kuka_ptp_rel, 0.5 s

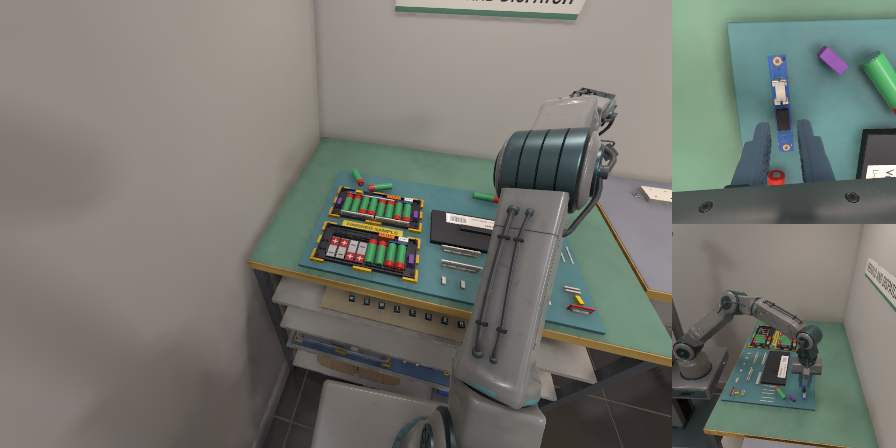R joints 4 42 -34 65 22 79 57, 634 -224 52, -1 0 -100, -100 2 1, 22. Torso joints 302. Base. Camera 3 165 515, 69 13 -72, 18 -98 0

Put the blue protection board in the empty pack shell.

PTP_REL {A1 -0.13, A2 0.65, A3 0.36, A4 2.02, A5 0.30, A6 -2.54, A7 -0.42}
